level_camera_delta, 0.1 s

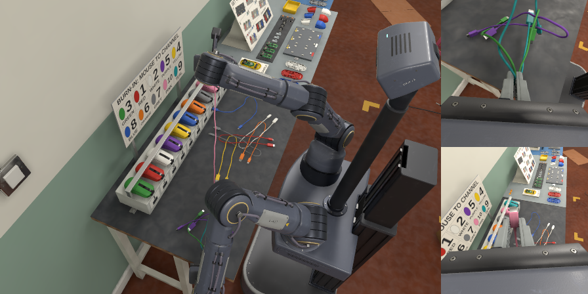R -2 667 864, 6 54 84, 100 -1 -6, 15. L -18 1135 393, 1 68 73, 100 0 -2, 3. Base. Camera 1187, 2 79 61, 100 -2 0

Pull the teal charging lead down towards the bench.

R516535526496500501485 L499502496499500500497 B500500500
